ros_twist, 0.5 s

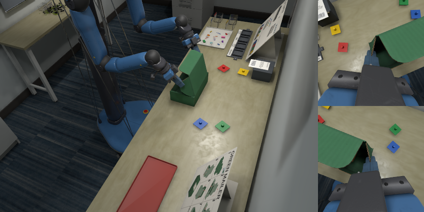R 551 -136 988, 57 22 -79, 50 -85 13, 3. L 553 127 988, 57 -22 -79, -51 -85 -14, 2. Base. Camera 969 -1069 1923, -36 58 -73, 89 44 -8

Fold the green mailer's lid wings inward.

right_twist: {linear: {x: -0.034, y: 0.055, z: -0.023}, angular: {x: 0.36, y: -0.24, z: -1.11}}
right_gripper: {position: 0.006}
left_twist: {linear: {x: -0.034, y: -0.056, z: -0.023}, angular: {x: -0.36, y: -0.24, z: 1.11}}
left_gripper: {position: 0.001}
cmd_vel: {linear: {x: 0.000, y: 0.000}, angular: {z: 0.000}}
